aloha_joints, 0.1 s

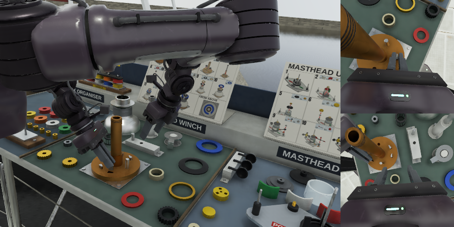R joints 104 52 -117 104 -50 17 -118, 497 -153 134, 5 42 -91, 99 -13 0, 57. L joints 93 19 -127 114 -20 -22 -78, 383 -84 53, 22 -54 -81, -93 -37 0, 7. Torso joints 800. Base. Camera -148 -561 501, 82 44 -37, 50 -86 8
[1.628, 0.336, -2.213, 1.994, -0.346, -0.387, -1.364, 0.07, 1.815, 0.904, -2.049, 1.808, -0.875, 0.298, -2.059, 0.51, 0.800, 0.000, 0.000, 0.000]

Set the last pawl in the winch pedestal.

[1.622, 0.336, -2.227, 1.982, -0.323, -0.365, -1.406, 0.00, 1.815, 0.903, -2.049, 1.808, -0.875, 0.298, -2.059, 0.51, 0.800, 0.000, 0.000, 0.000]
